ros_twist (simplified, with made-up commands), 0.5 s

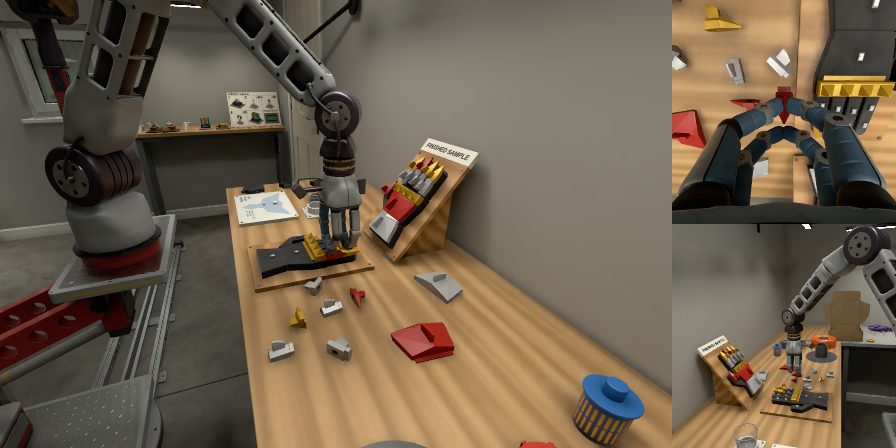R 733 -272 95, -1 -2 -100, 1 100 -2, 0, tips 19 -6 146, 18 9 146, -18 4 146, -18 -6 145. Base. Camera 519 -801 409, 33 84 -43, 93 -36 0

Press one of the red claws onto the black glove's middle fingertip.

twist: {linear: {x: 0.118, y: 0.193, z: -0.008}, angular: {x: 0.00, y: -0.02, z: -0.05}}
gripper: {position: 0.000}
thumb: {thumb_x: 0.000, thumb_y: 0.000, thumb_z: 0.000}
index: {index_x: 0.000, index_y: 0.000, index_z: 0.000}
middle: {middle_x: 0.000, middle_y: 0.000, middle_z: 0.000}
ring: {ring_x: 0.000, ring_y: 0.000, ring_z: 0.000}
cmd_vel: {linear: {x: 0.000, y: 0.000}, angular: {z: 0.000}}
